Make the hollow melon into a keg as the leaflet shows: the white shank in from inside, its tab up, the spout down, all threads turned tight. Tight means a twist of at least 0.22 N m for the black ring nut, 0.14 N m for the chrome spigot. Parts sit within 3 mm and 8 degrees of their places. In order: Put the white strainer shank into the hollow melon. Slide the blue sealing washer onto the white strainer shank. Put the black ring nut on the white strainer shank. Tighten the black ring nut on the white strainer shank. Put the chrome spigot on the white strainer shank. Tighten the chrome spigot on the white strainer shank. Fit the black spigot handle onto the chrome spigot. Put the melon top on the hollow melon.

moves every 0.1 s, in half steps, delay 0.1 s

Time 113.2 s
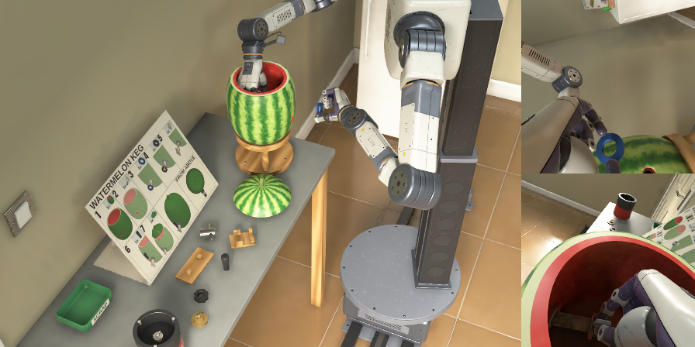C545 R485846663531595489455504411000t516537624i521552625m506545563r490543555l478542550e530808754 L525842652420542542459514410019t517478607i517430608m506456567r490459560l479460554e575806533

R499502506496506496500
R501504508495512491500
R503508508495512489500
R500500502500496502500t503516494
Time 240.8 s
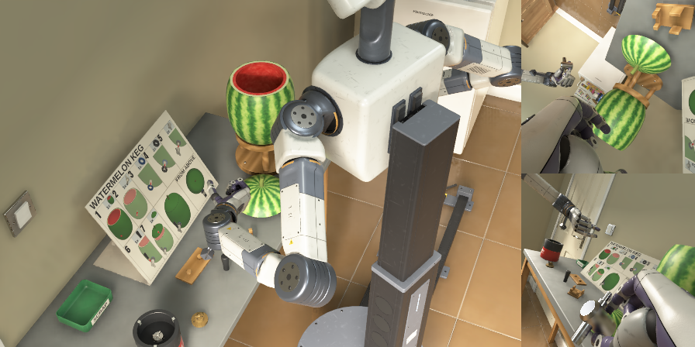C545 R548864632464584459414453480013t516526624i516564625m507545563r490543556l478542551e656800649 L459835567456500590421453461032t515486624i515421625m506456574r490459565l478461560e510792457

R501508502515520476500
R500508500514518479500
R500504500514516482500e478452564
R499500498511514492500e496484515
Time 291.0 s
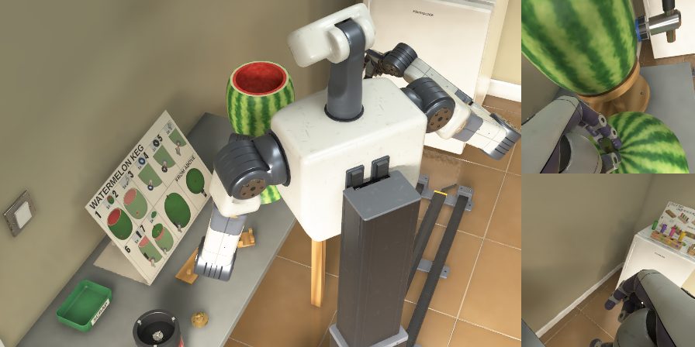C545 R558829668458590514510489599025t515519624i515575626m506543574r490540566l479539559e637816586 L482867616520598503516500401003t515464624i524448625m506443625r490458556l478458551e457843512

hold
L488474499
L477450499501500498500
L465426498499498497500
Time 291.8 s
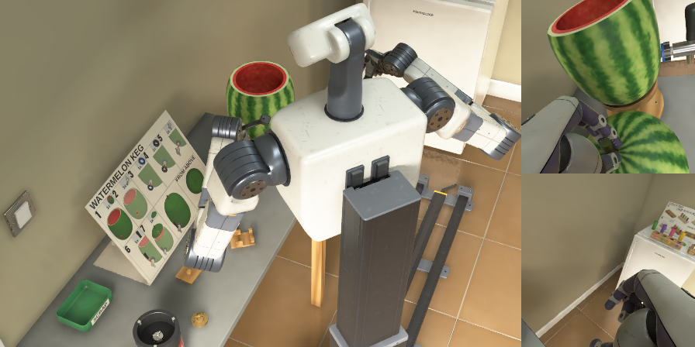C545 R558829668458590514510489599025t515519624i515575626m506543574r490540566l479539559e636816586 L470845616523597503517500401003t515464624i524448625m506443625r490458556l478458551e447838521

L451384508498500496500
L453382512499498497500
L457384517499498497500
L461382522498498499500e442428574
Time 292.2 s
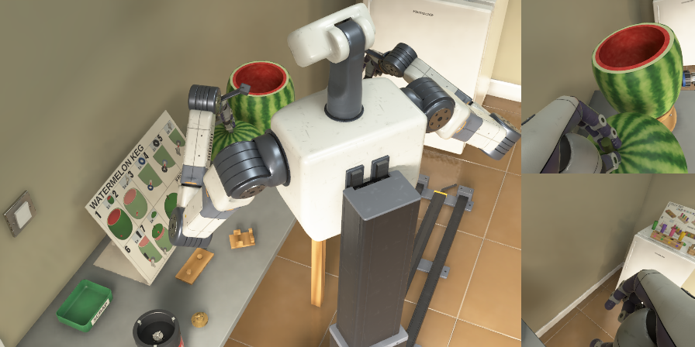C545 R558829668458590514510489599025t515519624i515575626m506543574r490540566l479539559e636816586 L459818618525597503518498402003t515464624i524448625m506443625r490457556l478458551e439830536

L466382528498496499500e413402564
L476384539497494501500e404380558
L485390550497494501500e422370558
L506402569498490503500e461382571
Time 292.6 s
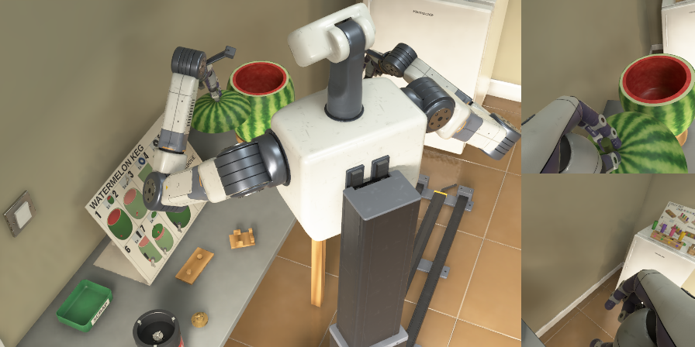C545 R558829668458590514510489599025t515519624i515575626m506543574r490540566l479539559e636816586 L454798625525597502521497402003t515464624i524448625m506443625r490457556l478458551e421806549

L530420584498488506500e509406586
L555450593500486507500
L571478595500484507500
L580504591500484507500e555460565
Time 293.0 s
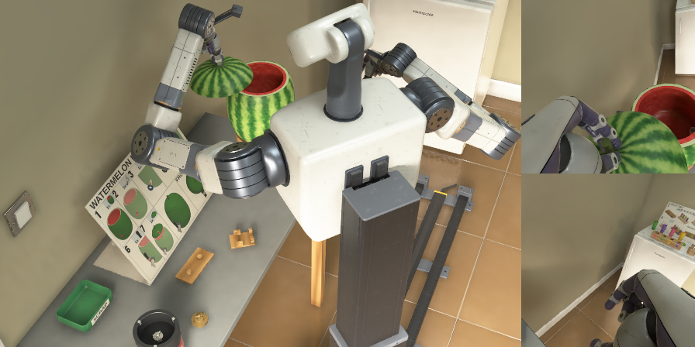C545 R558829669458590514510489599025t515519624i515575626m506543574r490540566l479539559e636816586 L461785643521598502530495405003t515464624i524448625m506443625r490457556l478458551e428790567

L582520585503486507500e538446550
L578532573504488505500e529444539
L569538562504490505500m500511495e541468535
L551542542503492502500e540502523
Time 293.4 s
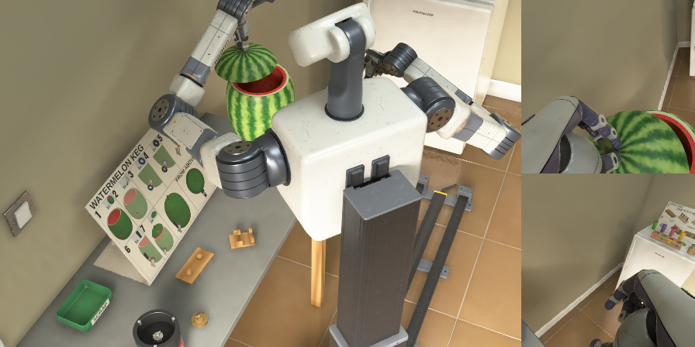C545 R558829669458590514510489599025t515519624i515575626m506543574r490540566l479539559e636816586 L477791661516599504539497408003t515464624i524448625m506443625r490457556l478458551e437780577

L532544524503496502500e528520509
L513538509e508520498
L503528499e501516496
L499514497e499508497
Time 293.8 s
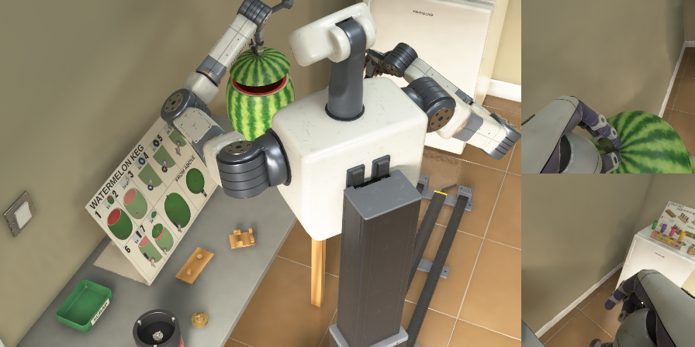C545 R558829669458590514510489599025t515519624i515575626m506543574r490540566l479539559e636816586 L483800666515599505542499409003t515464624i524448625m507443625r490457556l478458551e440784577

hold
L502494497i498506498m499512494
L502494497
hold
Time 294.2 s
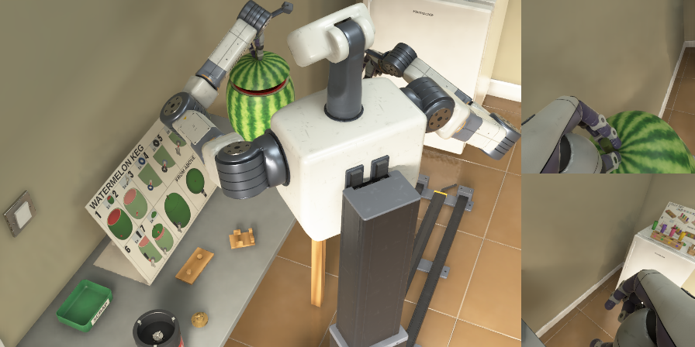C545 R558829669458590514510489599025t515519624i515575626m506543574r490540566l479539559e637816586 L483802665515599506542499409003t515464624i523448625m506443625r490457556l478458551e440785577

L498498499
L497502498
L498506496
L499504497
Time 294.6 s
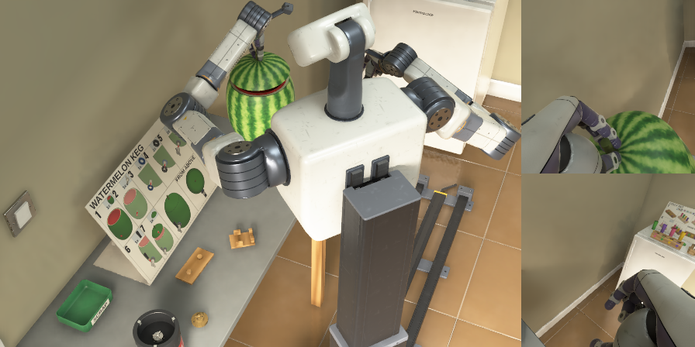C545 R558829669458590514510489599025t515519624i515575626m506543574r490540566l479539559e636816586 L483803665515599506542499409003t515464624i523448625m506443625r490457556l478458551e440786577

L501504498
L501504498
L499506497
L499504497
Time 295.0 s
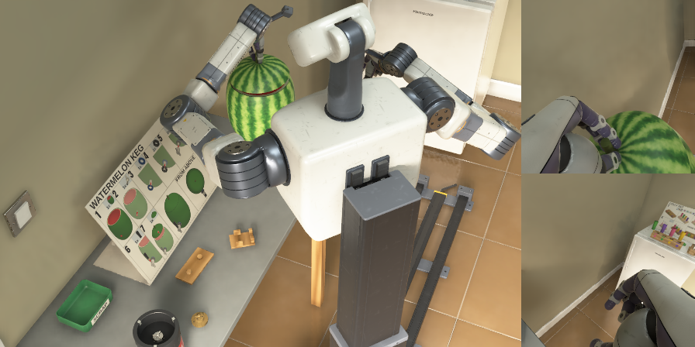C545 R558829669458590514510489599025t515519624i515575626m506543574r490540566l479539559e636816586 L483805665515599506542499409003t515464624i523448625m506443625r490457556l478458551e440787576

L502504497
L504504498
L506504499
L504502498
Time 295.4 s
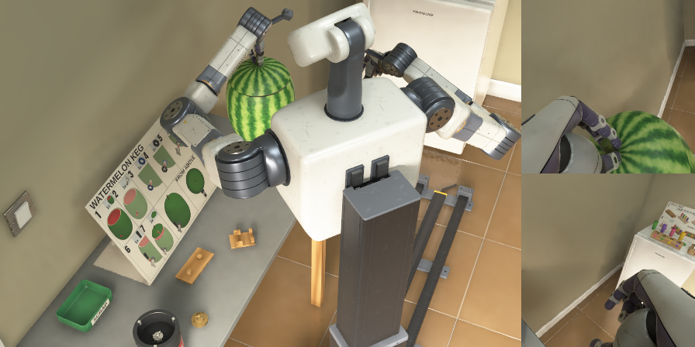C545 R558829669458590514510489599025t515519624i515575626m506543574r490540566l479539559e636816586 L483807665515599506542499409003t515464624i523448625m506443625r490457556l478458551e440788576

L501500498
L501498498
hold
Lt502482494i499506498m499512493
L501502498t502487496i499504498m499509495
Lt500495499i500501500m500503499
Lt500501500i500498500m500499500
